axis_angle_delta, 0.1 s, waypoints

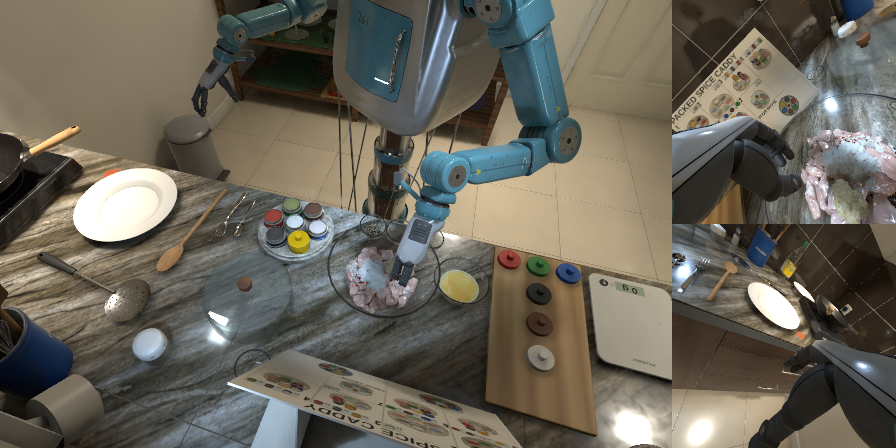R 382 -405 103, 0 0 -100, 100 0 0, 96, tips 15 -12 123, 21 106 124, 4 106 125. L 356 392 116, 0 -1 -100, -88 -47 0, 22, tips 15 -29 124, 24 -65 125, 7 -65 125. Base. Camera 728 645 796, -38 -50 -78, -79 61 -1

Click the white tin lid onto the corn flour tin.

right position: 0.0 0.1 0.0; rotation: -0.86 0.45 -0.23 0.1
left position: -4.1 9.7 -0.1; rotation: 0.01 0.02 1.00 17.4; gripper: 2.2; thumb: 0.0 0.0 0.0; index: 0.0 0.1 0.0; middle: 0.0 0.0 0.0
base: 0.0 0.0 0.0
